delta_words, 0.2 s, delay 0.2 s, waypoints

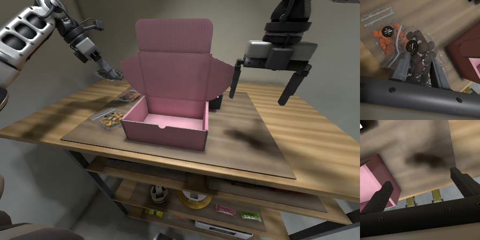R 201 144 289, 0 100 0, 95 0 -32, 110. L -265 145 486, 47 87 15, 53 -14 -84, 36. Base. Camera 295, 0 61 79, 100 0 0

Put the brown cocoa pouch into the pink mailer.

R right 0 L left 7 up 24 near 86 tipnear 7 ccw 16 tipright 1 close 1 B500500500
